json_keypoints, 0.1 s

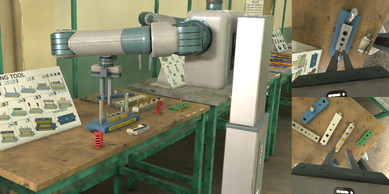R 516 -333 229, 0 0 -100, -96 -28 0, 41. L 514 60 126, 0 0 -100, -96 -28 0, 20. Base. Camera -402 1490 579, 43 -87 -24, -89 -45 3
{"right": {"points": [516.3, -333.8, 348.6, 545.4, -324.8, 228.6, 486.7, -341.9, 228.6]}, "left": {"points": [514.0, 59.6, 245.8, 495.0, 54.5, 125.8, 532.9, 65.8, 125.8]}, "base": [0.0, 0.0, 0.000]}

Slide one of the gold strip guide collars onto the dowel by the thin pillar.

{"right": {"points": [516.2, -333.8, 348.6, 545.4, -324.9, 228.6, 486.7, -342.0, 228.6]}, "left": {"points": [514.1, 59.8, 240.0, 504.4, 57.4, 120.0, 523.6, 63.1, 120.0]}, "base": [-0.1, -0.2, -0.001]}
